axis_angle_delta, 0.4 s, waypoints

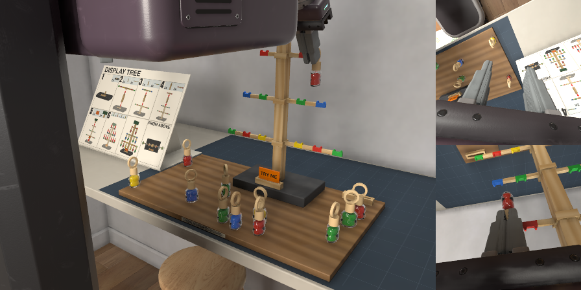R 461 -63 350, 49 -2 -87, 0 100 -2, 4. L 273 384 341, 0 0 -100, 56 83 0, 46. Base. Camera -295 -415 432, 74 59 -32, 62 -78 -1

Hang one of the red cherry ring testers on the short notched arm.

right position: 0.1 2.1 -0.2; rotation: 0.97 -0.13 -0.19 3.1; gripper: 0.0
left position: 0.0 0.0 0.0
base: 0.1 0.1 0.0
